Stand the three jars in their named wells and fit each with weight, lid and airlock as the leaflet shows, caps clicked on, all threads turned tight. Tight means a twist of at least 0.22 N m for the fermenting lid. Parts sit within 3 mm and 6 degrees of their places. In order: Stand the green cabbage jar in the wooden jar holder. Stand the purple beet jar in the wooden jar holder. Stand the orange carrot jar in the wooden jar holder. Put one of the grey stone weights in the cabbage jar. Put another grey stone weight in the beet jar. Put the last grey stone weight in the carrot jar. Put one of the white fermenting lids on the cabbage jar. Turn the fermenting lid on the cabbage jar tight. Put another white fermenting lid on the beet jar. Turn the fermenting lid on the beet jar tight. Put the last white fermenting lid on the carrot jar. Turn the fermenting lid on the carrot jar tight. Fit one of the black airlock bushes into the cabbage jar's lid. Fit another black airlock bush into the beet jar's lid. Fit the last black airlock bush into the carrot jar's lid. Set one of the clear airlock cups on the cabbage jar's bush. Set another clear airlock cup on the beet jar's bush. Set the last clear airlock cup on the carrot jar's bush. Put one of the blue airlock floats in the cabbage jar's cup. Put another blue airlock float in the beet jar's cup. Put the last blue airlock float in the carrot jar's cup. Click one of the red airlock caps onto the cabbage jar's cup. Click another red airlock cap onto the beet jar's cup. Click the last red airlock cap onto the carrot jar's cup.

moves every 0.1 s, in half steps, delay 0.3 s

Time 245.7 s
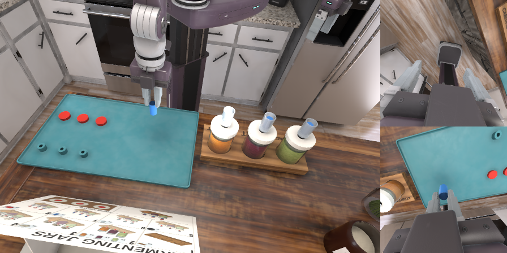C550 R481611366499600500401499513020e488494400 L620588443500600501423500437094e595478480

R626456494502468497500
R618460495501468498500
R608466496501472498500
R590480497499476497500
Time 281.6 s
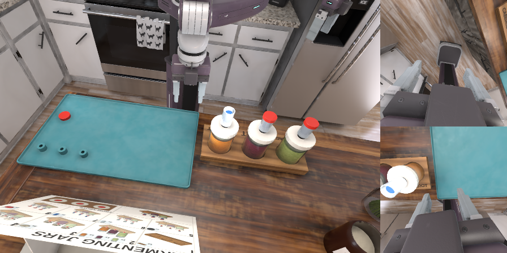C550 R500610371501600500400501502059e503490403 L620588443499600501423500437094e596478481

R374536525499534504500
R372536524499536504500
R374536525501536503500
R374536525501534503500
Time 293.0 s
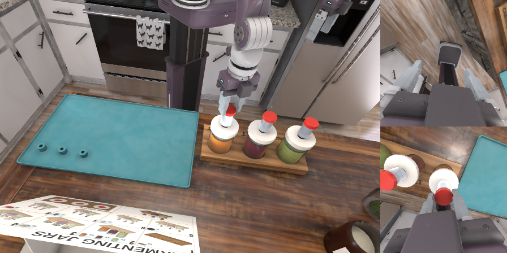C550 R534612363500600500406500466038e521496399 L620588444500600501423500437094e595478481

hold
R499504502
R499508502
R498512503
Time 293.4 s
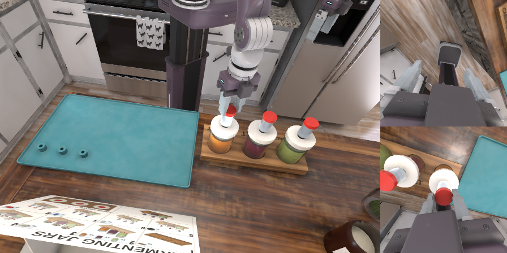C550 R534612363500600500406500466038e521496399 L620588443500600501423500437094e595478481

R497516505
R497520505
R498524503
R500500500500500500500
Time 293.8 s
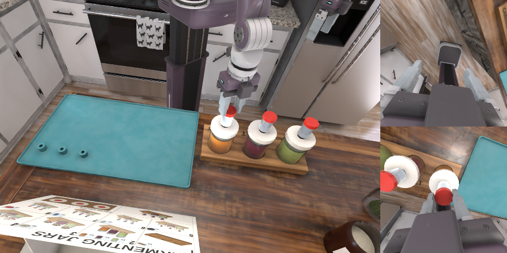C550 R534612363500600500406500466038e521496399 L620588444500600501423500437094e595478481

R499498502
hold
R498498503502500501500
hold
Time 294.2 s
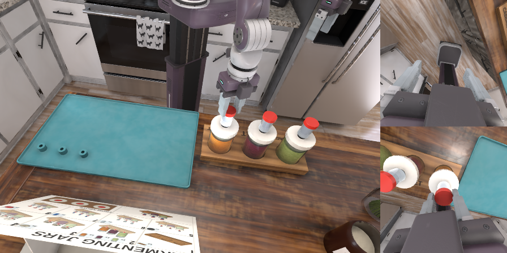C550 R534613363500600499406500466039e521497399 L620588444500600501423500437094e596478480

hold
hold
hold
R501496503500500500514
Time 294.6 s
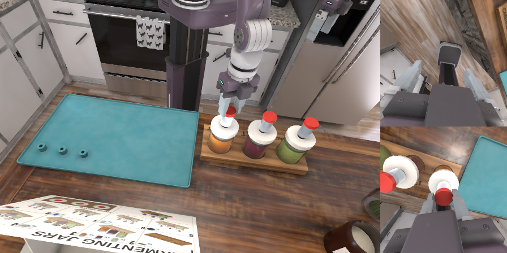C550 R534613363500600500406500466038e521496399 L620588443500600501423500437094e595478481

hold
R499498504
hold
R499494502
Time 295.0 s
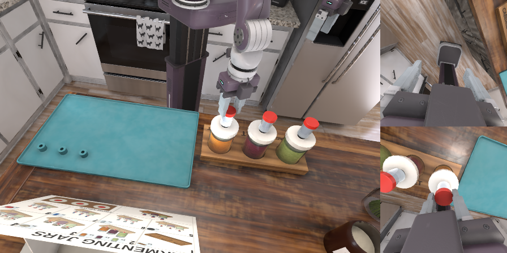C550 R534613363500600500406500466044e521496399 L620588443500600501423500437094e595478481

R499480502
R499466504500500500540
R498452511500500500540
R493448522500500500530
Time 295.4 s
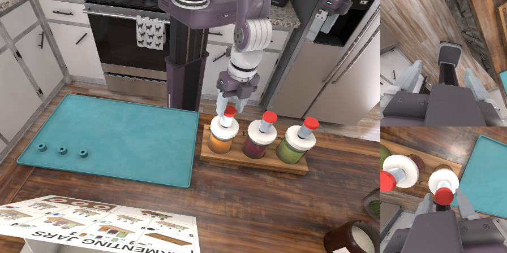C550 R534612363500600500406500466052e521496399 L620588444500600501423500437094e595478481

R484452542
R477462561
R475468572
R475472567
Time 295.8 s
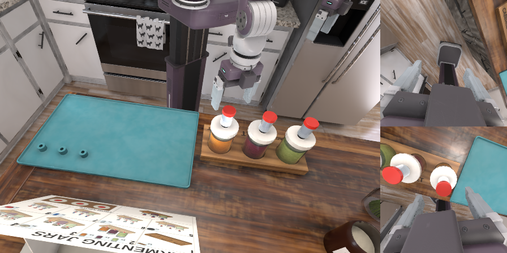C550 R533604365500600499406500466093e519490404 L620588443500600501423500437094e595478481

R481478552
R487486535
R495494518
hold
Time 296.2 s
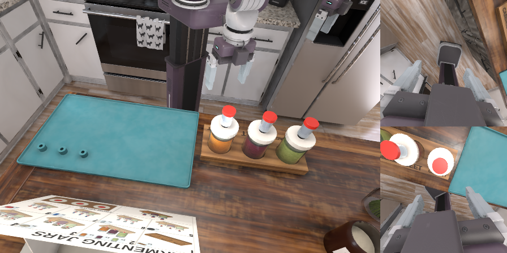C550 R529597378500600499406500466094e515482415 L620588444500600501423500437094e595478481

hold
hold
hold
hold
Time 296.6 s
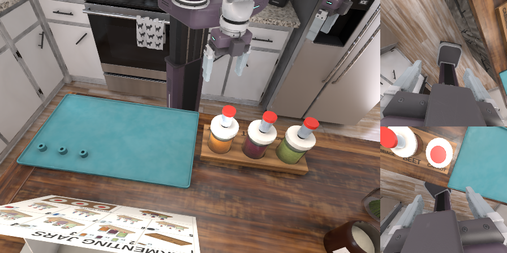C550 R527595382500600500406500466094e514480419 L620588444500600501423500437094e596478481

hold
hold
hold
hold
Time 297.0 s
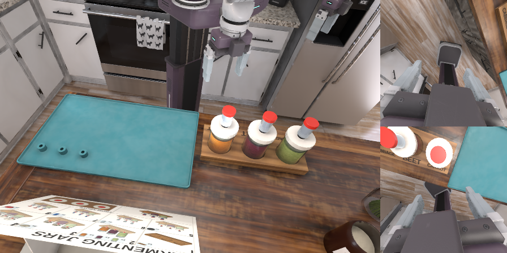C550 R527595382500600500406500466094e514480419 L620588444500600501423500437094e595478481

hold
hold
hold
hold
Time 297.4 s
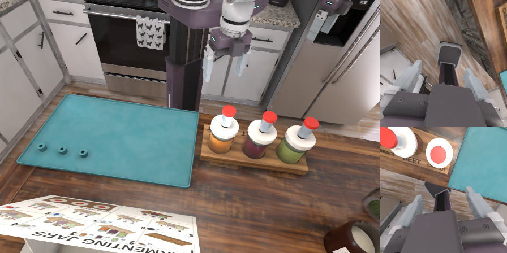C550 R527595382500600500406500466094e514480419 L620588443500600501423500437094e596478481

done
